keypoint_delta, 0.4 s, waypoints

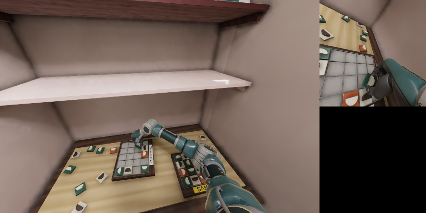R -153 600 521, 1 100 3, -89 0 46, 19, tips 15 23 124, 16 69 125, 6 45 62, -10 43 56, -22 41 51. Base. Camera 692, 0 49 87, 100 0 0

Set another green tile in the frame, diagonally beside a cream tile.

R468503493487500515510500487t501509498i501491498m500499501r500500500l501499501 B500501500
